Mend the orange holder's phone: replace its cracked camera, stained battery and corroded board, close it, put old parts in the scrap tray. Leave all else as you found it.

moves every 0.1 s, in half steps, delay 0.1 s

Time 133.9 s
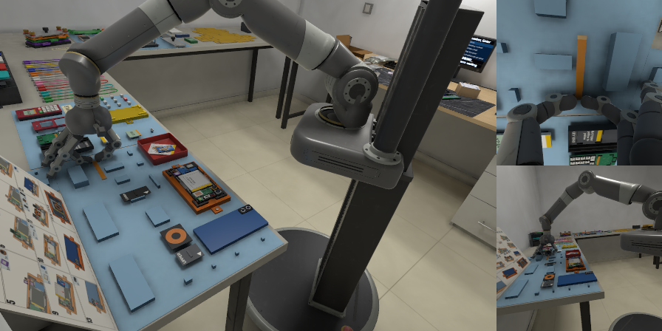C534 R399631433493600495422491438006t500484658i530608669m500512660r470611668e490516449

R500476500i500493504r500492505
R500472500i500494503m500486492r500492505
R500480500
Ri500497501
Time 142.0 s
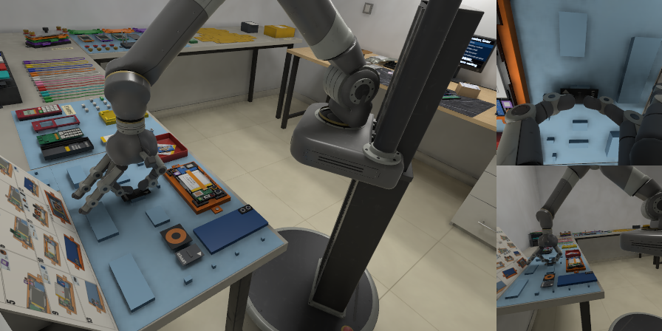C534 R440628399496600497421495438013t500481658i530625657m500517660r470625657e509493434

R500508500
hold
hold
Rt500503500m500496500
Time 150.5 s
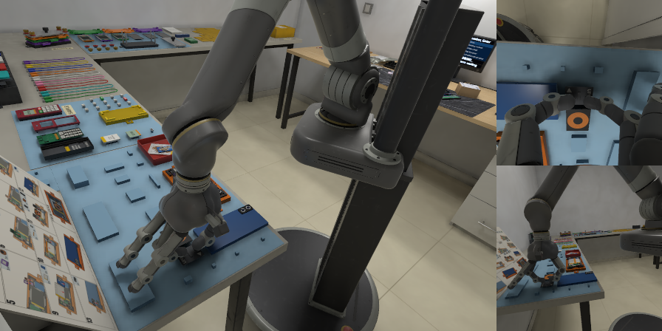C534 R482629354496600497421495439013t500481658i530624657m500517660r470625657e526488411

R500508500
R500504500
hold
hold
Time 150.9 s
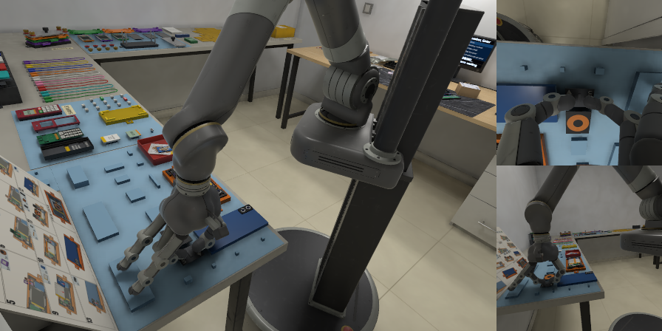C534 R482629354496600497421495439013t500481657i530624657m500517660r470625657e525489410

Rt500504501m500495500
hold
Rm500495500
Rt500504500m500495500
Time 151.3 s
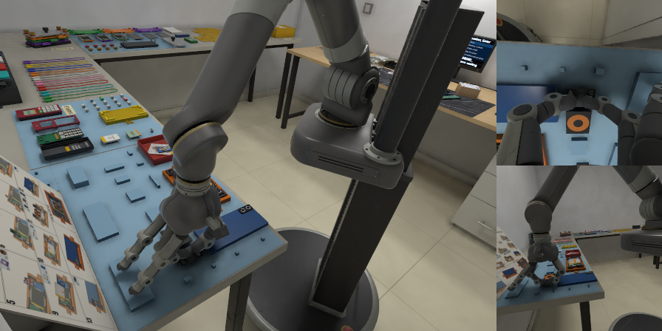C534 R482629354496600497421495439005t500485658i530624657m500513660r470625657e525489410

Rt500503500m500498500
Rt500503500m500500499
Rt500503500
Rt500503501
Rt500499500m500496499r500499501
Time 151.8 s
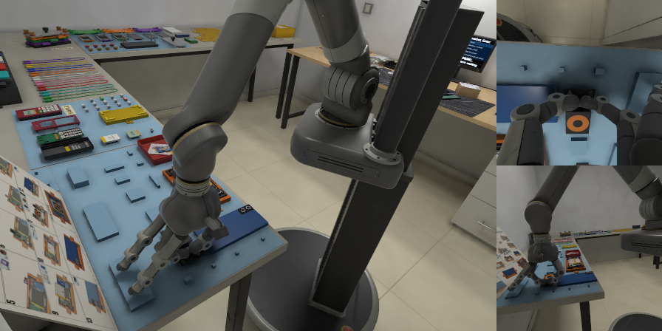C534 R482630354496600497421495439000t500489657i530624657m500512660r470625657e525489410

Rt500502498i500497503m500491496r500495505
Rt500505496i500493506m500486492r500493506
Rt500507496i500491508m500486492r500493506
R500498502i500492506r500492506
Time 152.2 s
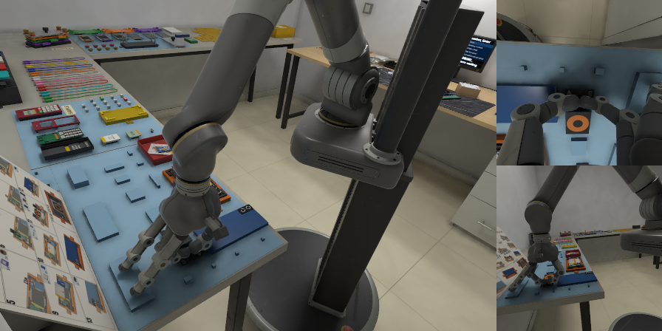C534 R481630354496600497421495439000t500489657i530619662m500510660r470619662e525489410

R500496502i500491506r500492506
R500492500i500494504m500486492r500492506
R500486500i500498501r500492505
R500480500r500492505
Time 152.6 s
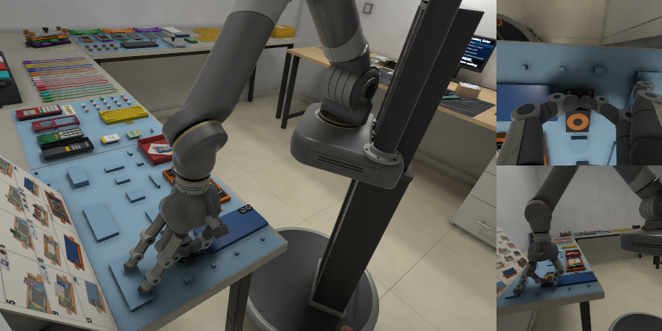C534 R481628354496600497421495439000t500489657i530605672m500510660r470609669e526488411

R500474500
R500478500t500508495i500504497r500493504
R500488500
hold
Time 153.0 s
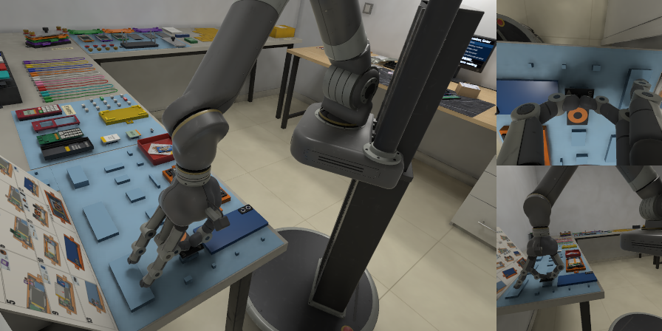C534 R481624354496600497421495439000t500489657i530602674m500510660r470601674e528486413

Rr500497501
hold
R501494504m500486491r500497501
R500482512r500496501
R501476536
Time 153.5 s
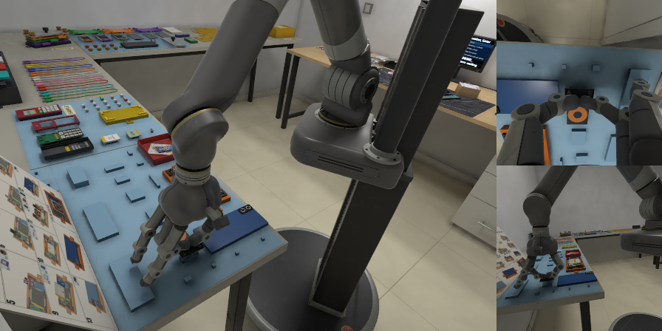C534 R482623355496600497421495438000t500489657i530602674m500510660r470597675e528485414

R501480567
R502490589502500498500
R503496595
R503500595
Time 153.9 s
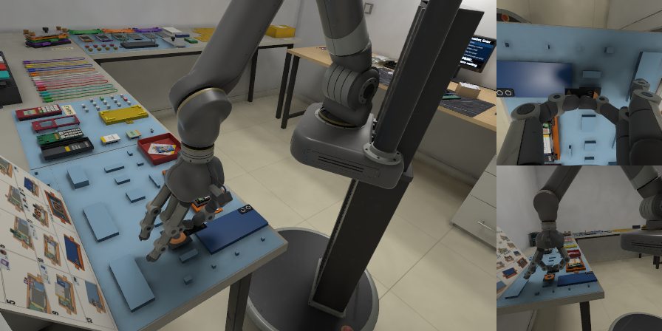C534 R482619370496600497421496439000t500489657i530602674m500510660r470594676e532479424

R503500595502500498500
R501500595503500496500
R501504591
R502510573
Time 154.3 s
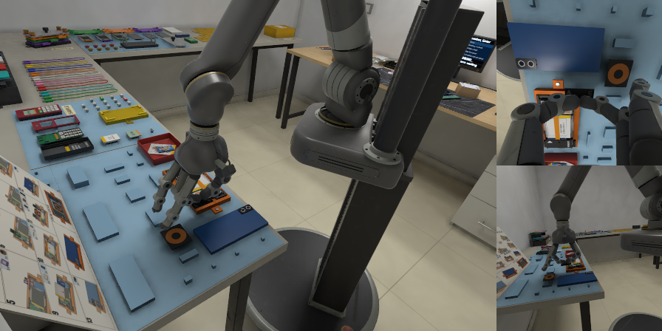C534 R483619391498600498421497438000t500489657i530602674m500510660r470594676e535475433

R501518549
R501522524
R501520508
R500514502
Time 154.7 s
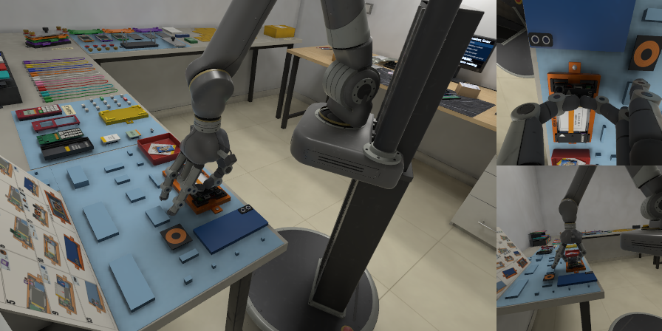C534 R483624400498600498421498438000t500489657i530602674m500510660r470594676e533476435

R500510500
R500508500
R500508500
R500508500
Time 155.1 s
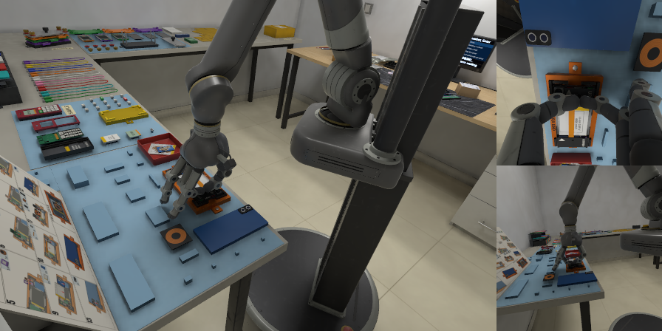C534 R483625400498600499421498438000t500489657i530602674m500510660r470594676e532476434

R500512500
R500514500
R500516500
R500516500
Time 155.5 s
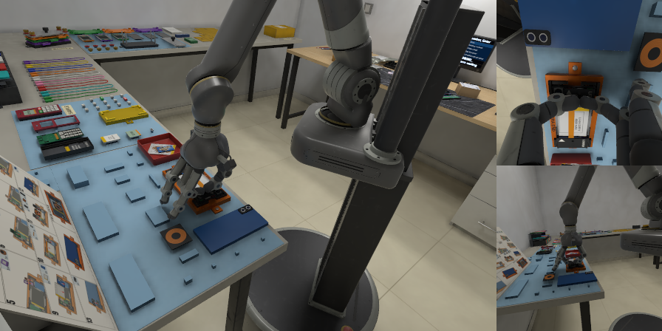C534 R483626400498600499421497438000t500488656i530602674m500510659r470594676e531476434

R500516500
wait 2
R500510500t500504499i500503498m500492497
R500506500t500501500i500501500m500499500
R500504500t500498500m500501500
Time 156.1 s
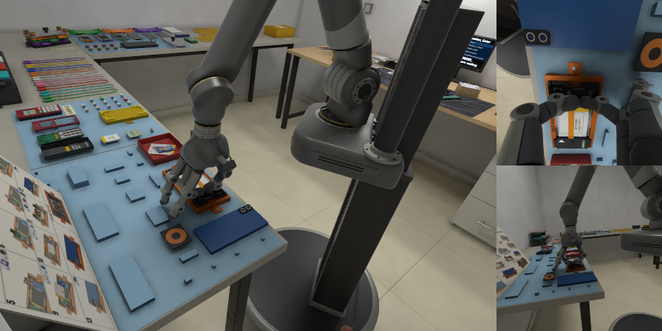C534 R483626400498600499421497438000t500488656i530601675m500510659r470594676e531477434

R500500500t500497500m500503500
Rt500495500m500505500
R500498500r500502499
R500494500t500496501i500504498m500504501r500506498
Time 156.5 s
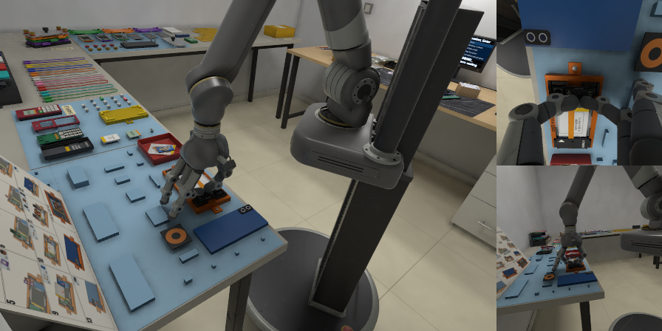C534 R483626400498600499421498438005t500485656i530602674m500513659r470594676e532477434

R500488500i500507495r500510495
R500484500t500498501i500511493r500518490
R500480500t500498501i500511492m500501501r500519488
R497470492i500517487r500517488
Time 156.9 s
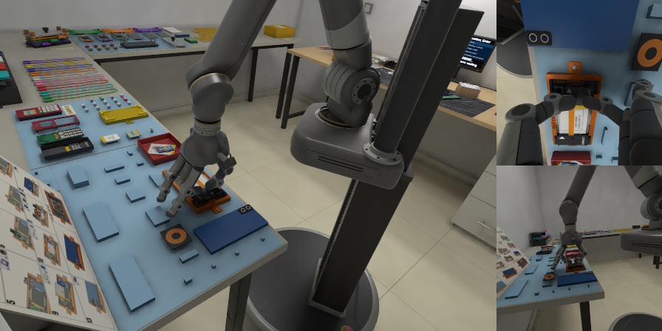C534 R483623400498600499421498438010t500482657i530608671m500516659r470609669e534475435

R495460479r500511491
R489464460502500498500m500501500r500507494
R484476445503500496500i500507493r500504497
R485488451i500505496
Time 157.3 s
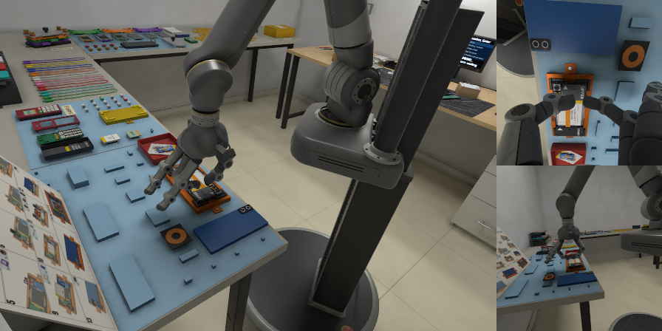C534 R481616394499600499421499438012t500481657i530620661m500517660r470623658e536475434

R490494470i500505496r500501499
R496496487
R499500496500500500500
hold
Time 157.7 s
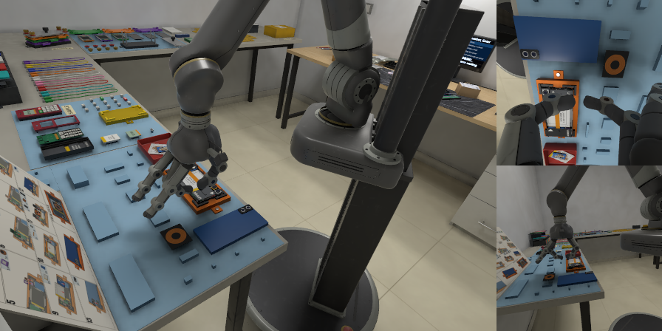C534 R479614388500600500421500438013t500481657i530623658m500517660r470624657e534476432

hold
Rt500499501
Rt500491509i500497502m500508508r500496504
Rt500471519i500487510m500531519r500485512
Rt500444520i500481513m500550519r500474518
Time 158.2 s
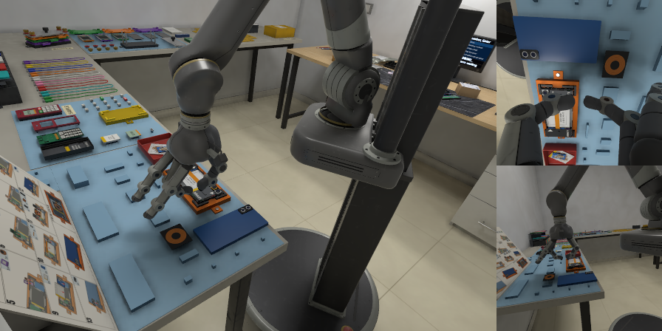C534 R479615388500600500421500438022t500477662i530620662m500522665r470623658e534476432

Rt500438511i500477513m500557510r500471517
Ri500487507m500540501r500479511
Ri500495501m500520498
Rt500489496m500512497
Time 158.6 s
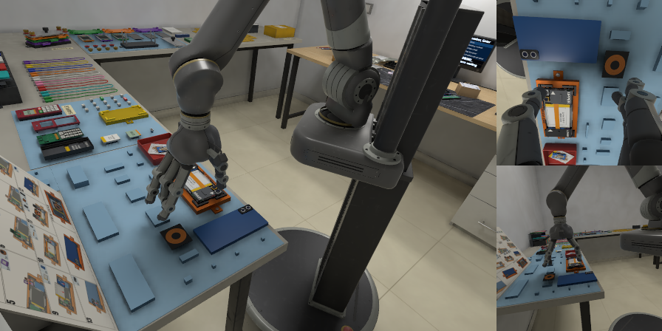C534 R479615388500600500421500438144t500414679i530591680m500582680r470593677e534476432

Rm500507498
Rt500500498i500495499m500499499r500495500
R500498500t500510499i500486501m500489500r500488500
R500496500t500511500m500489500r500489500
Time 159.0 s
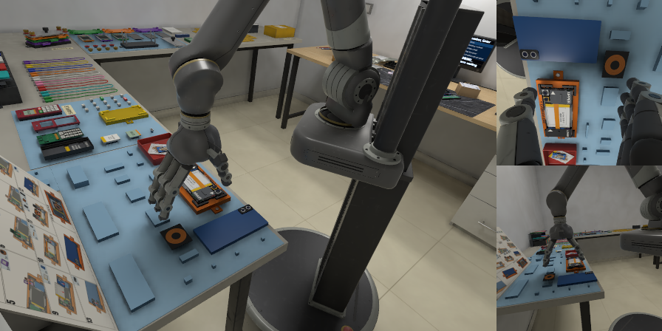C534 R479615388500600500421500438153t500411676i530589678m500586679r470587679e534476432

R500494498t500510499i500489499m500490499r500490499
R499492494t500508499i500490499m500490499r500490499
R497492490t500506500i500489500m500489500r500489500
R496494485t500506500i500488500m500488500r500488500e502504488
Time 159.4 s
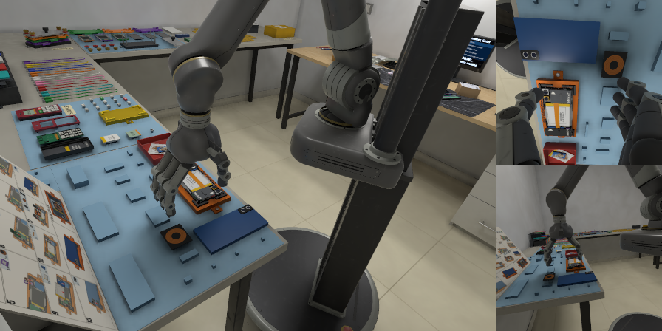C534 R479613387500600500421500438125t500423676i530573678m500571678r470572678e535475432

R493496481t500507500i500487500m500488500r500488500
R491496477t500508500i500488500m500489500r500488500
R491498475t500508500i500488500m500488500r500488500
R492498473t500509500i500488500m500488500r500488500
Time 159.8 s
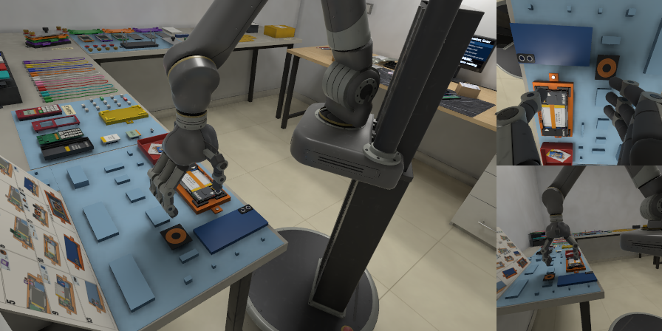C534 R477612383500600500421500438104t500431676i530558678m500557678r470558678e533477429

R492498473t500510500i500488500m500488500r500488500
R492500473t500511500i500488500m500488500r500488500
R492500473t500511499i500488500m500488500r500488500
R490500472t500511500i500488500m500488500r500488500
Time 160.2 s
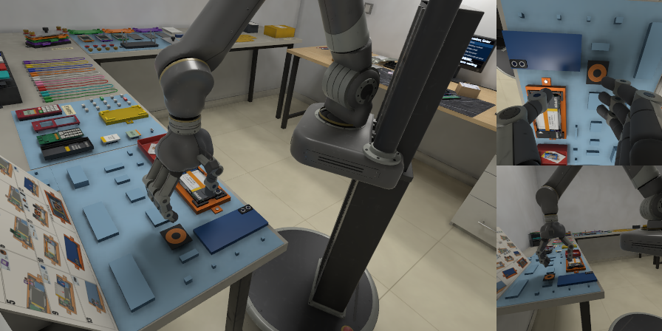C534 R475612377500600500421500439078t500441676i530543678m500543678r470543678e531479426

R490502472t500510500i500488500m500488500r500488500
R491504475t500512500i500488500m500488500r500488500
R491506475498500502500t500512500i500495500m500495500r500495500
R493510475t500512500i500495500m500495500r500495500
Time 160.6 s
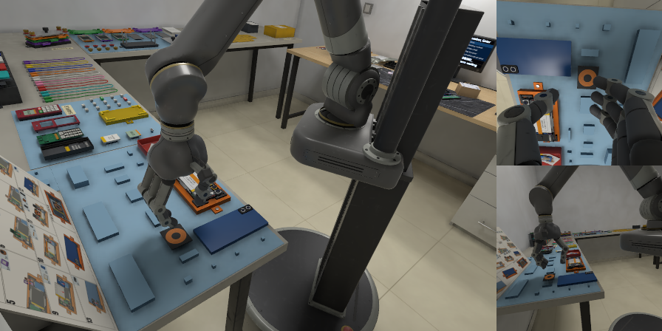C534 R473613371500600500421500438052t500454676i530529678m500529678r470529678e529481423

R495512479t500512500i500497500r500497500
R496516485t500513500
R495516489t500502500i500498500m500498500r500498500
R497514492t500506498i500496499m500496499r500496499
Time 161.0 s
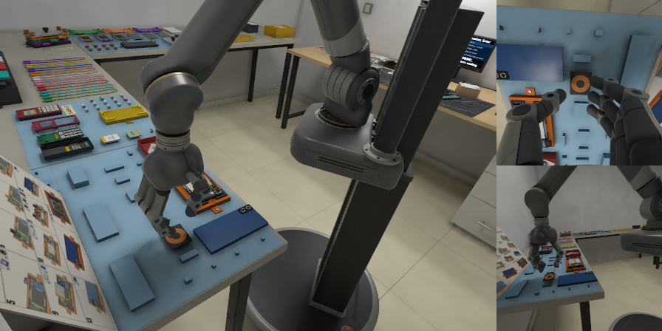C534 R472616366499600499421499438035t500467676i530526678m500526678r470526678e526484420

R499514496t500502500i500499500m500499500r500499500
R500514498t500508498i500498499m500498499r500498499
R500512500t500502500i500502500m500502500r500502500
R500508500t500503500i500499500m500500499r500499500
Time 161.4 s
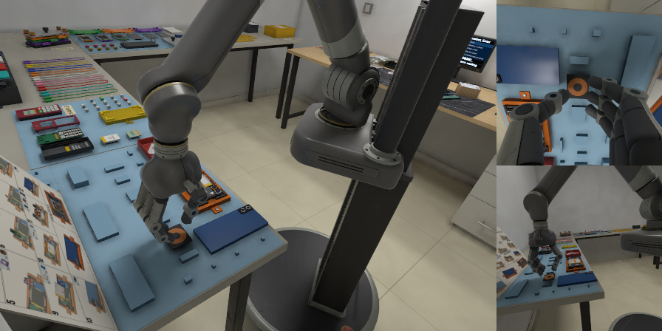C534 R472619365499600499421499438029t500472675i530524677m500523678r470524677e525485419

R500506500t500500501i500502501m500502501r500502501
R500504500
R500504500
R500504500
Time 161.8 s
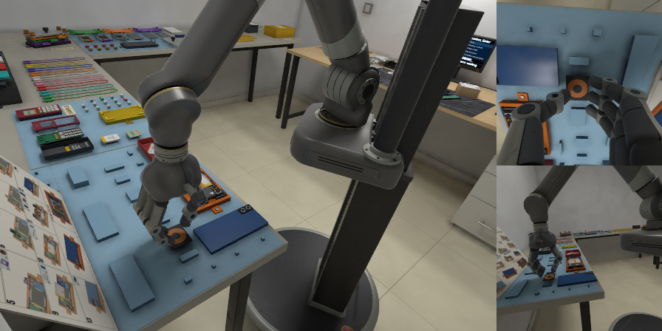C534 R471620365499600499421499438030t500472676i530525678m500525678r470525678e524486419

hold
hold
hold
R502508500500498500500
R502516500
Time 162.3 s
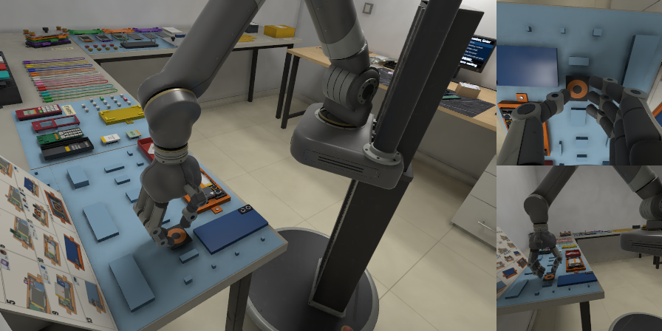C534 R471621365499600499421499438030t500472676i530525678m500526678r470525678e524486418

R502518500
R500514502
R500510502
R500508500
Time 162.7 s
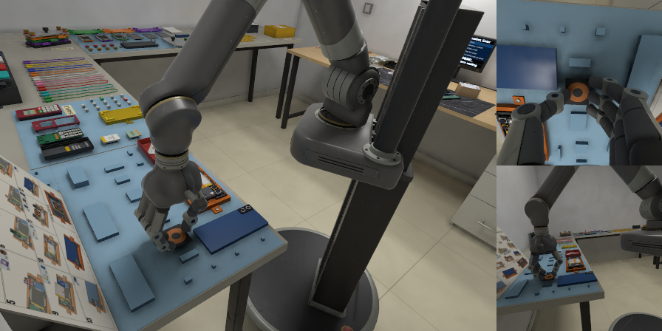C534 R472624365499600499422499438030t500472676i530525678m500526678r470525678e522488417

hold
hold
Rt500505500i500495500m500494500r500495500
hold
Rt500505500i500494500m500494500r500494500
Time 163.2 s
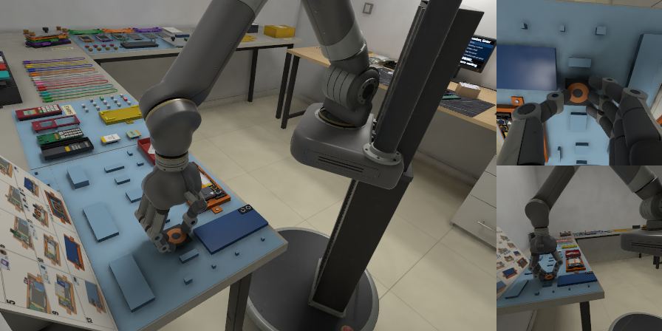C534 R472625365499600499422499438026t500474676i530523678m500523679r470523678e522488417

Rt500501499i500499499m500498499r500499499
Rt500507497i500497498m500496498r500497498
Rt500512495i500494497m500493497r500494497
Rt500516494i500492497m500491497r500492497
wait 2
R500500502
R500494502
R500488500
R502480500
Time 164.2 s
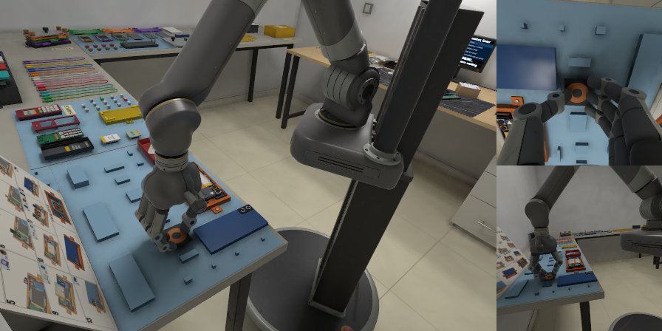C534 R472624366499600499422499438026t500474676i530523678m500523678r470523678e523487418

R500472500
R500474500
hold
hold
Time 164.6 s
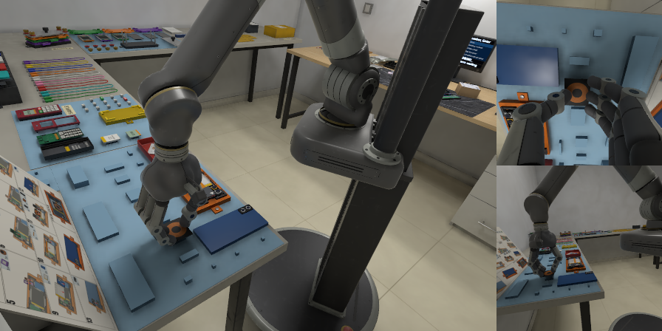C534 R472619365499600499422499438026t500474676i530523678m500523678r470523678e525485419

hold
R501486510
R502476527
R504478557
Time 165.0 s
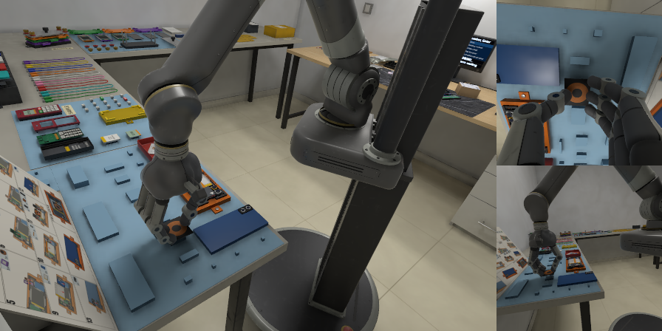C534 R472617367499600499422499438026t500474676i530523678m500523678r470523678e526483421

R504488585
R504494598
R506498600
R506500600
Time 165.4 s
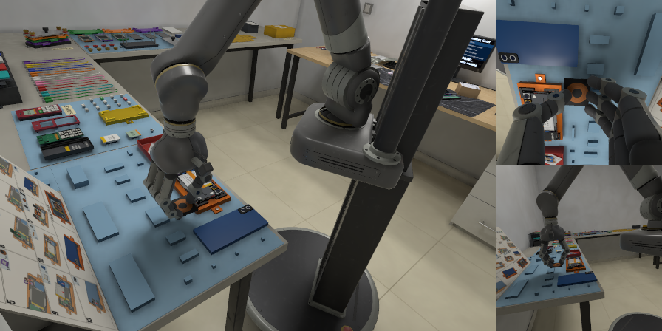C534 R473615385499600499422498438026t500474676i530523678m500523678r470523678e531477432

R506500600
R507502596
R506506588
R505514565502502498500
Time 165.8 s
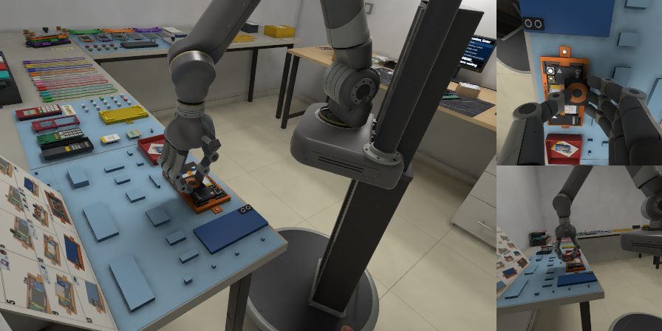C534 R475615406499600499422498438026t500474676i530523678m500523678r470523678e535474440

R503522539
R502522516
R499516504
R500512500
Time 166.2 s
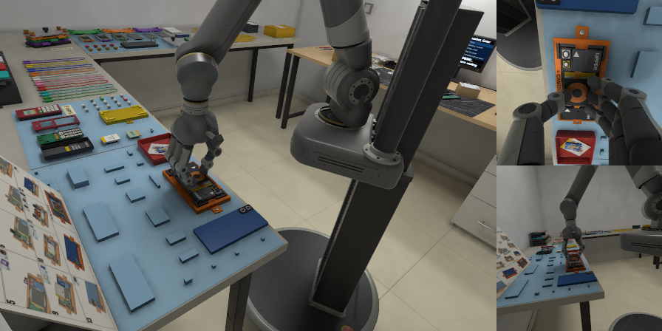C534 R476620414500600499421499438026t500474676i530523678m500523678r470523678e533475441

R500510500
R500508500
R500508500
R500512500
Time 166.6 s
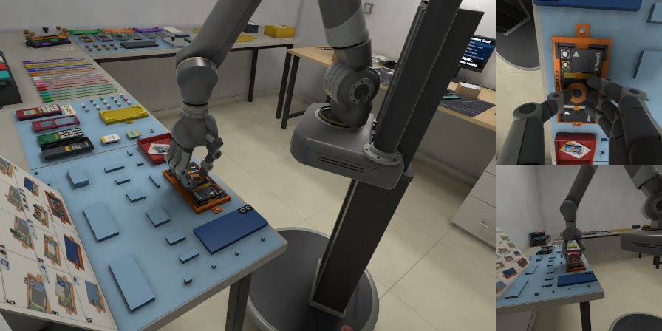C534 R476621414499600500421499438026t500474676i530523678m500523678r470523678e532475441

R500516500
R500518500
R500520502
hold
R502518502
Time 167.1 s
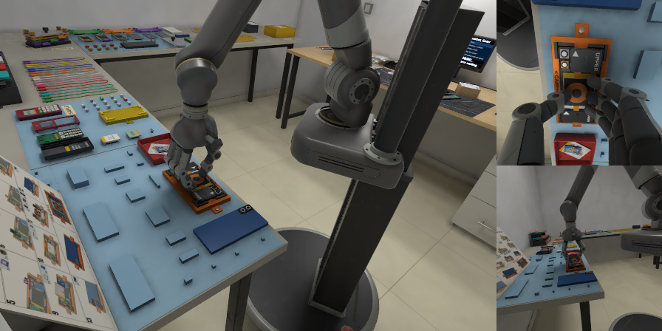C534 R475621414499600500421499438026t500474675i530522678m500522678r470522678e532476441

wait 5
R502514502t500516495r500492498
R502510502t500509497i500498499m500497499r500498499
R502508502t500495499i500509500m500509500r500509500
R502504500t500485500i500517500m500517500r500517500
R500502500t500482501i500519501m500519501r500519501
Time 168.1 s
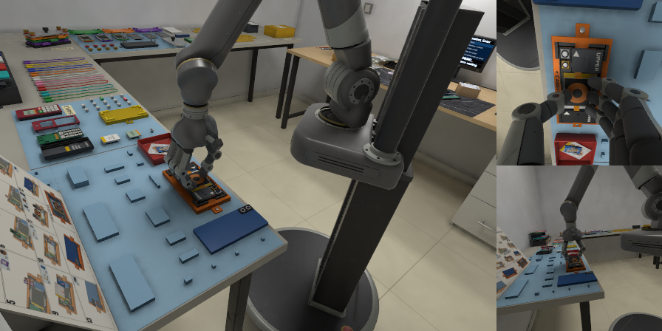C534 R476622414499600500421499438034t500471674i530529677m500528678r470529677e532475441

R500500500t500481501i500514500m500516500r500515500
R500496500t500490501i500507500m500508500r500507500
R498490500t500497500m500502500
R500484500t500501500i500500501m500499500r500500501
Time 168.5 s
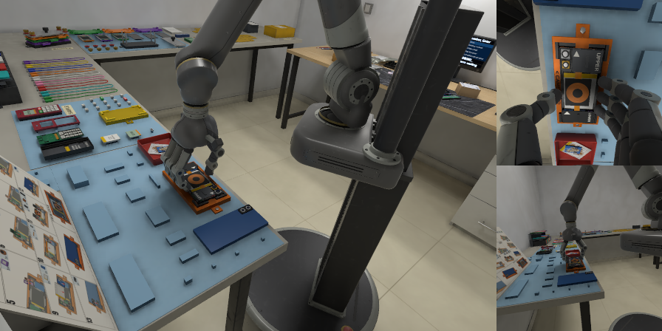C534 R476621414500600500421499438065t500455676i530542678m500543678r470542678e533475441

R502480498500498502500i500499500m500498500r500499500
R510476487500490500500
R520476475500478500500i500499500
R530482460500454500500
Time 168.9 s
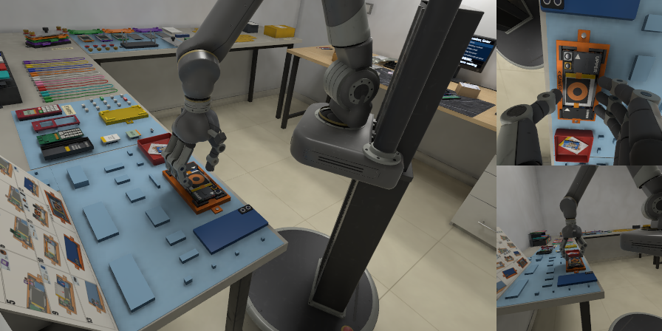C534 R478616411499600499427499432062t500456676i530541678m500541678r470541678e537473442

R539492453500432500500
R544498444498420500500
R549500438498418498500
R551500437500420498500
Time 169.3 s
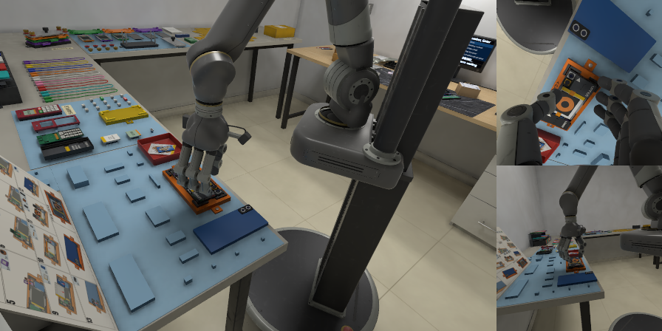C534 R487614399500600499475499403062t500456676i530541678m500541678r470541678e539472441

R552502435500420500500
R549502436498420500500
R547502440498420500500
R540506449498426500500
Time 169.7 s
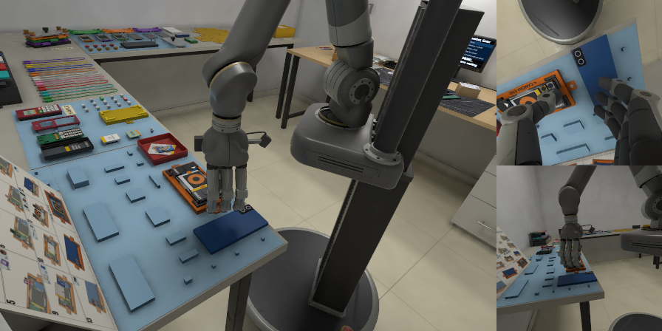C534 R498615385500600499536499407062t500456676i530541678m500541678r470541678e539473438

R534514456498438500500e486508482
R524522471500464500500
R514526484
R505520495
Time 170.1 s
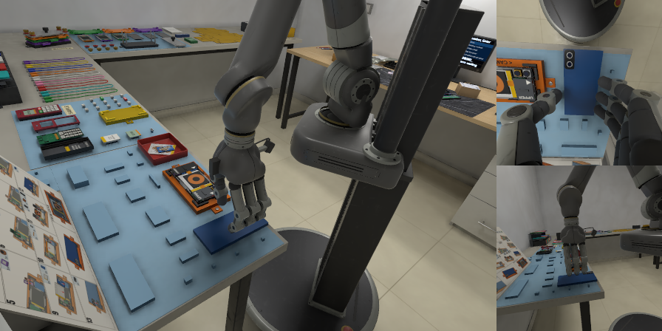C534 R503619378501600499563499422062t500456676i530541678m500541678r470541678e535475434

R500508498
R500502500
hold
hold
hold
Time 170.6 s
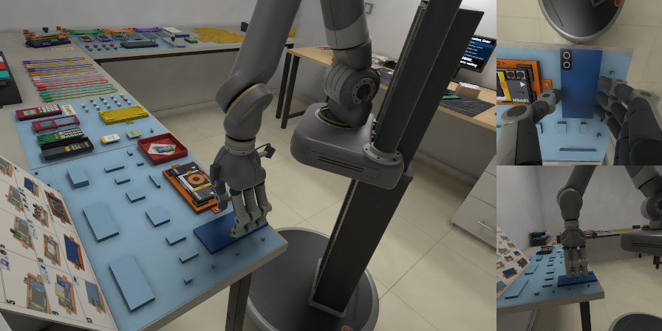C534 R503620377501600499562499422062t500456676i530541678m500541678r470541678e534475433

R500510500
R500520498
R500522498
R500518498
R500514500
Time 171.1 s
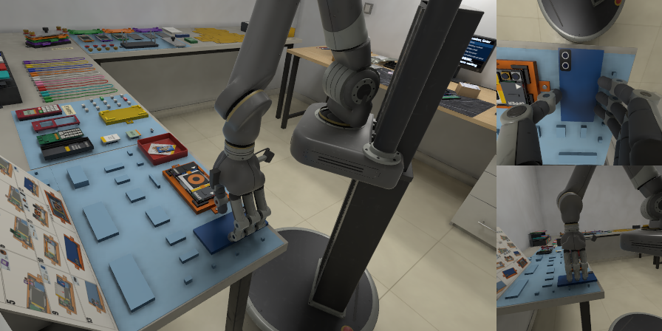C534 R503624377501600499562499422062t500456676i530541678m500541678r470541678e531477431

R500508500
R500504500
hold
hold
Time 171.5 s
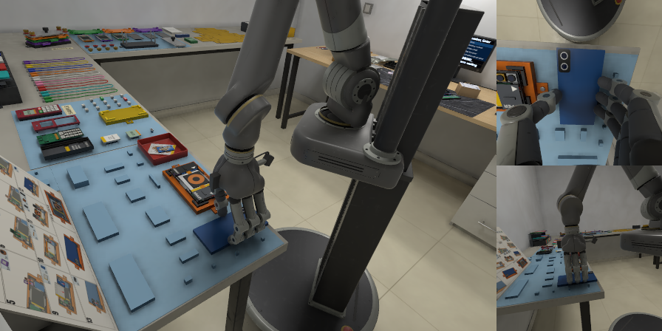C534 R503625377501600499562498421060t500457676i530540678m500540678r470540678e531478431

Rt500505500i500495500m500495500r500495500
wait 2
Rt500505500i500495500m500495500r500495500
Rt500505500i500495500m500500501r500501500
R500504502t500505500i500501500m500501500r500501500
Rt500505500i500501500
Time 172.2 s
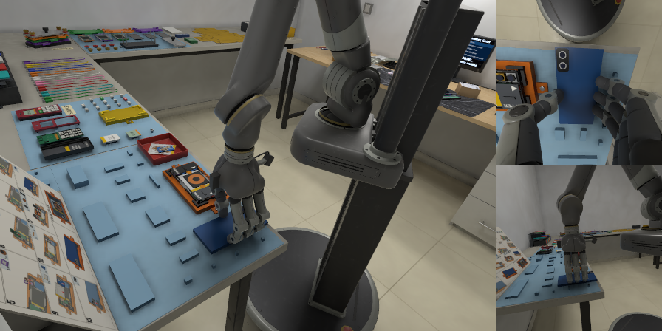C534 R503625377501600499562498421054t500461676i530537678m500538678r470538678e531478431

Rt500505500m500501500
Rt500505500
Rt500505500
Rt500501500
Rt500507498i500496499m500496499r500496499
Rt500514496i500493499m500493499r500493499
Rt500519494i500490498m500490498r500490498
Rt500519495
R502500500
R502496500
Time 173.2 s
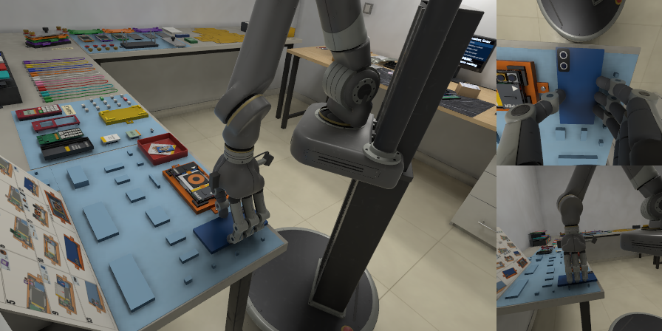C534 R503625377501600499562499421052t500463676i530538678m500538678r470539678e531478431

R500488500
R500480500
R500472500
R500476500500500498500
